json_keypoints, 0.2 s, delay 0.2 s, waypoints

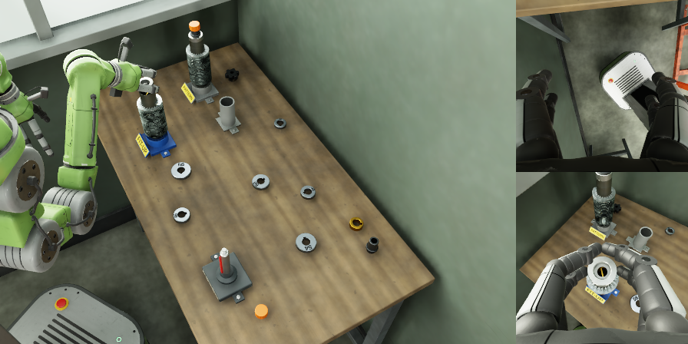R 590 -68 1027, 75 5 -66, 7 -100 0, 0, tips 19 -6 146, 18 7 146, -18 28 146, -18 -28 146. L 362 141 899, 8 -21 -97, -64 -76 11, 126, tips 18 74 147, 18 -74 147, -18 -74 147, -18 74 147. Camera -156 -838 1934, 54 31 -79, 50 -87 0
{"right": {"points": [500.7, -74.4, 1106.9, 589.5, -58.1, 1027.2, 591.0, -78.0, 1027.3], "thumb": [18.7, -6.4, 145.8], "index": [18.4, 6.6, 146.2], "middle": [-18.4, 27.6, 146.2], "ring": [-18.4, -27.7, 146.3]}, "left": {"points": [351.7, 165.6, 1015.8, 314.6, 85.4, 906.6, 408.8, 196.0, 891.0], "thumb": [18.4, 74.0, 146.6], "index": [18.4, -74.1, 146.5], "middle": [-18.4, -74.1, 146.5], "ring": [-18.4, 74.1, 146.5]}}

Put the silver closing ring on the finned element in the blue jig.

{"right": {"points": [500.6, -72.9, 1097.7, 589.6, -57.6, 1018.1, 590.9, -77.7, 1018.2], "thumb": [18.7, -3.9, 144.9], "index": [18.4, 3.5, 144.3], "middle": [-18.4, 23.7, 145.3], "ring": [-18.4, -22.9, 145.6]}, "left": {"points": [351.6, 165.4, 1015.7, 315.0, 85.0, 906.5, 408.5, 196.2, 891.0]}}
